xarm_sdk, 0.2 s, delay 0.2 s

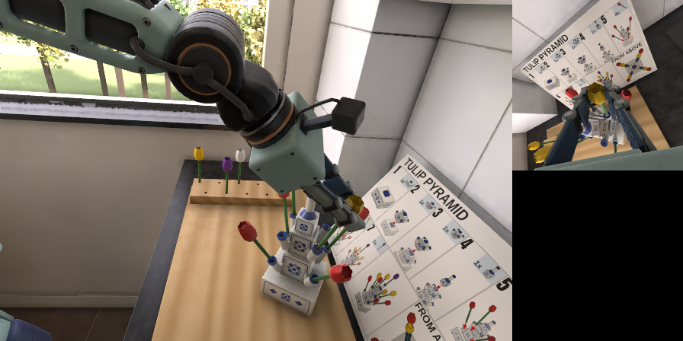R 700 -211 1224, 70 -8 -71, -41 -86 -31, 26. Base. Camera 447 -464 1468, 33 80 -51, 94 -34 8
arm.set_servo_cartesian([699.9, -210.6, 1223.9, -156.3, -39.3, -40.9])
arm.set_gripper_position(161)
base.move(0.0, 0.0, 0.0)

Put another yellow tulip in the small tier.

arm.set_servo_cartesian([702.5, -207.2, 1216.4, -157.0, -38.8, -39.9])
arm.set_gripper_position(113)
